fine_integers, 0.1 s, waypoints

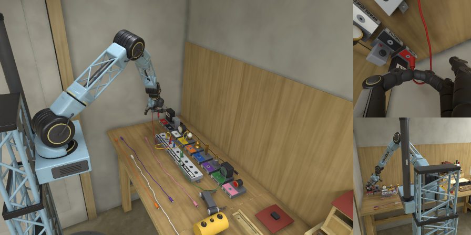R 748 476 163, 32 38 -87, -77 64 0, 0, tips 0 -8 158, 30 95 177, 0 10 161, -30 95 177. Base. Camera 112 -981 973, 42 77 -47, 89 -46 5
74781,47630,16340,-11269,24047,2923,0,0,-811,15849,3034,9473,17667,0,979,16099,-3034,9462,17673,0,0,0

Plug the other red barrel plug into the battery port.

76492,50101,15196,-10739,23794,3014,0,0,1497,13848,3034,9372,17655,0,-2808,12803,-3034,9449,17669,-6,0,5
